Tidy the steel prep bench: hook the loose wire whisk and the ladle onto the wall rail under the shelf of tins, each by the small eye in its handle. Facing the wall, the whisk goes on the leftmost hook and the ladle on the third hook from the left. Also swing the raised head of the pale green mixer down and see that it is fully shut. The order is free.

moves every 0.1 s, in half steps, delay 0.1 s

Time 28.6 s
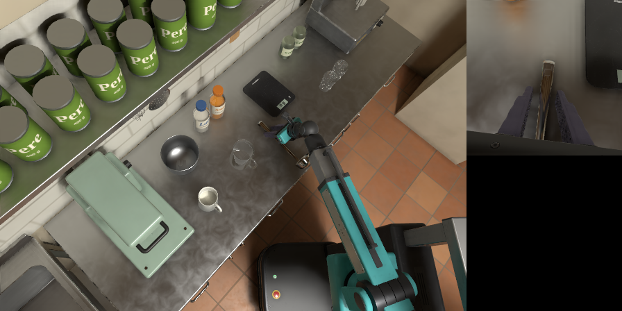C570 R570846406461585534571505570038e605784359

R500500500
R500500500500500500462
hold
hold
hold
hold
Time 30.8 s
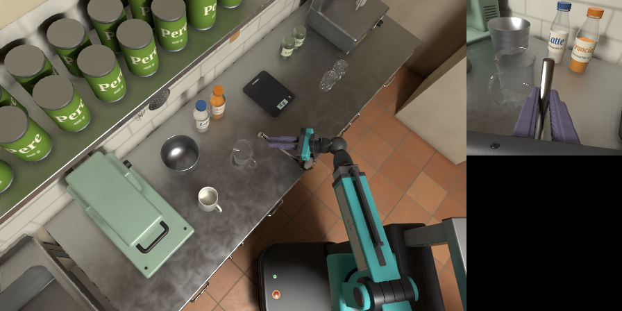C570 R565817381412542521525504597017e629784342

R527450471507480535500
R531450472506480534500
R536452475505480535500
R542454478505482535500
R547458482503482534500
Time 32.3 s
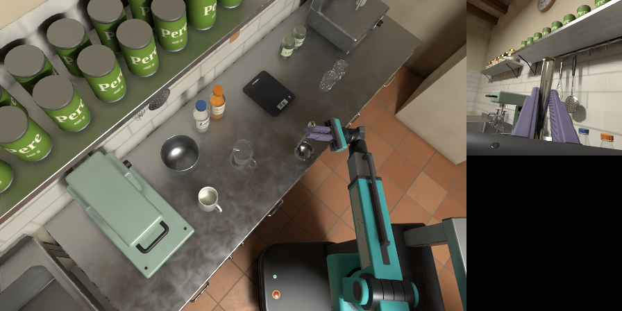C570 R588768376412454486483504598017e649795361

R416450557483490496500
R411456556482488493500
R408458551482490490500
R406456547482490490500
R405452543484490492500
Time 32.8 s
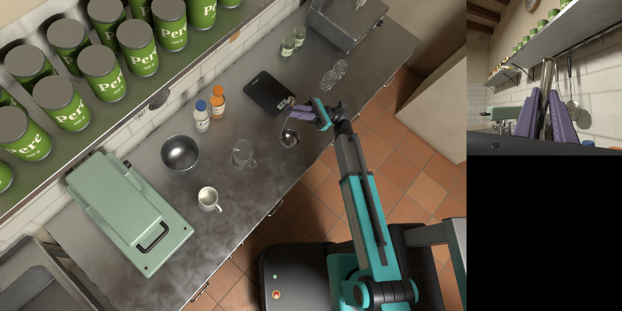C570 R565755390411457483473520594017e630782377

R404452540485492493500
R405450536485492493500
R405448530484492494500
R405444527484492494500
R403442523485492493500
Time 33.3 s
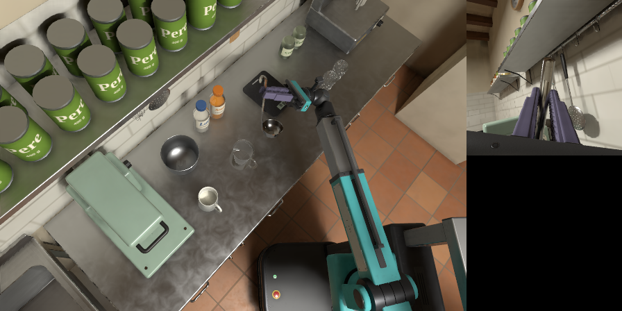C570 R540741399411460481466534588017e608769388

R404442519485492493500
R406440516485494496500
R407438511485494496500
R406436507485492496500
R407436503485492496500
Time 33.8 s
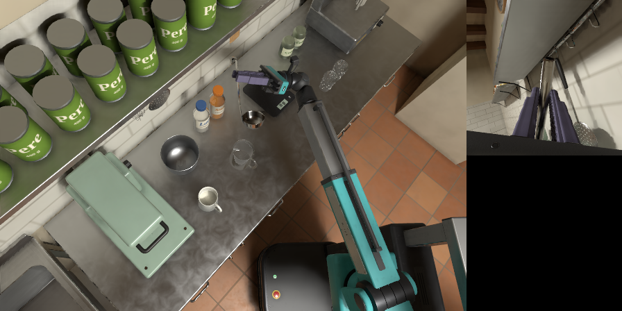C570 R517727402410462479462546580017e590757393

R408436501485494496500
R410432498487494497500
R414432494487494497500
R427442491490494497500
R442456491491496498500
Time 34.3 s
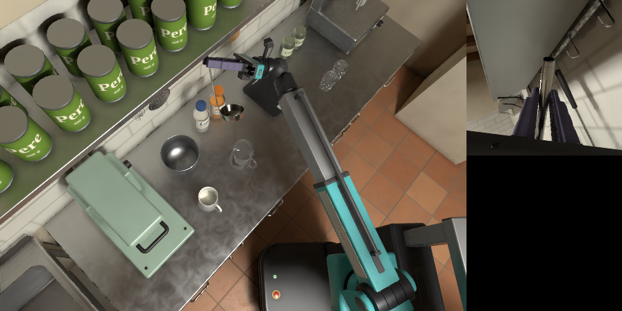C570 R494709402410462477458556572017e569741395

R464470496
R483484499496500499500
hold
R498500499
hold
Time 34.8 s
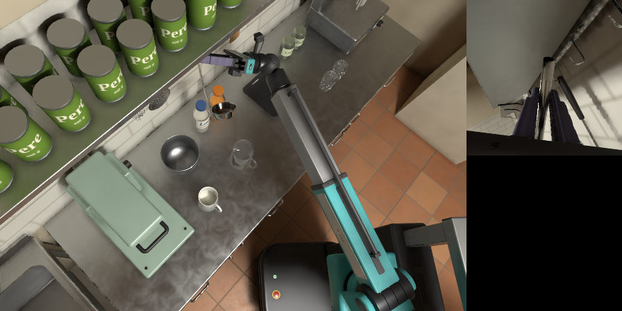C570 R487704401410462478458559569017e561735395

hold
R482500519502500504500
R464498537504502508500
R454500543502502507500
R462500536502502504500
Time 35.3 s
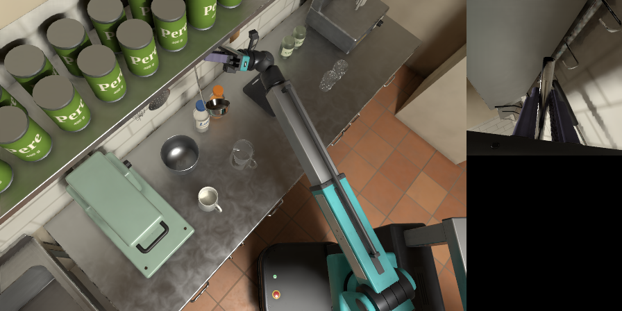C570 R482704406412459477456556570017e556737399

R470498527
R475502524
R483510514
R495516503
R500520497
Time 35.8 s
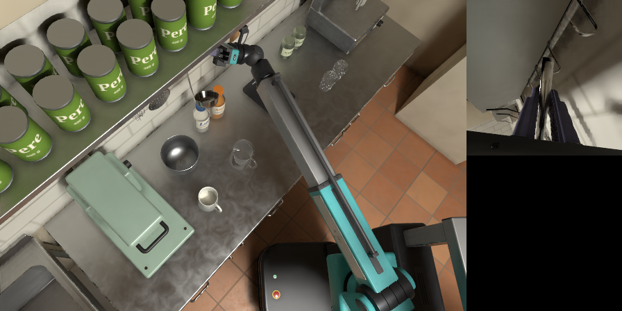C570 R475705412412458478456555571017e549738406

R498522499500502500500
R496516505510508503500
R494510511523516506500
R493508512528520507500
R491508514528520507500
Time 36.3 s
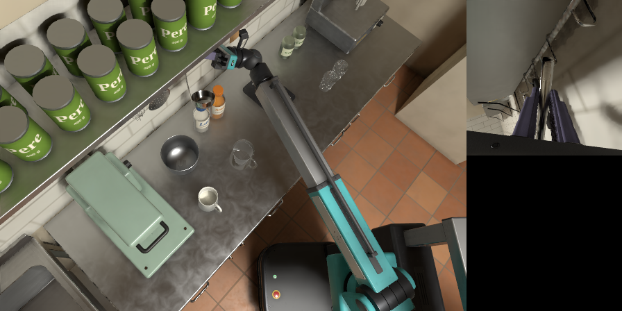C570 R474710413412457480461542582017e548743405

R493508515529520506500
R494510513526520506500
R496508507517514504500
hold
hold
